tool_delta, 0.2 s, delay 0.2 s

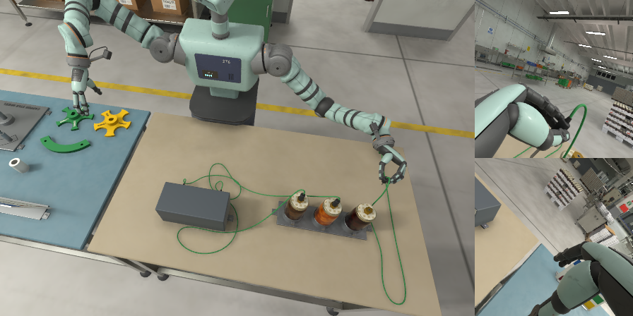R -478 599 606, 0 100 0, -17 0 -99, 81, tips 13 -10 103, 18 89 104, 3 90 105. L 482 683 370, -51 31 -80, -79 21 58, 11, tips 12 -25 105, 18 -48 106, 3 -49 105. Base. Camera 916, 1 84 54, 100 -1 0

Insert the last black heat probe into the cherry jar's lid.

R500500500500500500500 L533487572492535492489t503484495i499511496m501506497 B500500500
